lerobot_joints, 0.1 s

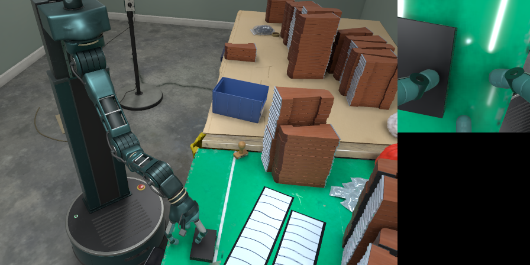R joints -1 40 74 18 -71 155, 666 47 787, 11 2 -99, -89 -45 -11, 63, tips 0 -39 152, 34 20 152, -35 20 152. Torso joints 540. Camera 1211 -290 1705, -65 45 -61, 56 83 2
{"j1.pos": -1.2, "j2.pos": 40.0, "j3.pos": 73.6, "j4.pos": 18.0, "j5.pos": -71.0, "j6.pos": 154.8, "grip.pos": 42, "thumb_x.pos": 0.0, "thumb_y.pos": -39.0, "thumb_z.pos": 151.7, "index_x.pos": 34.4, "index_y.pos": 19.9, "index_z.pos": 152.1, "middle_x.pos": -34.7, "middle_y.pos": 20.0, "middle_z.pos": 152.1, "t1.pos": 540.1}

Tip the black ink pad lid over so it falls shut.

{"j1.pos": -2.0, "j2.pos": 39.2, "j3.pos": 77.1, "j4.pos": 18.2, "j5.pos": -74.1, "j6.pos": 154.4, "grip.pos": 38, "thumb_x.pos": 0.0, "thumb_y.pos": -36.0, "thumb_z.pos": 152.7, "index_x.pos": 30.4, "index_y.pos": 17.9, "index_z.pos": 152.1, "middle_x.pos": -30.7, "middle_y.pos": 18.0, "middle_z.pos": 152.1, "t1.pos": 539.7}
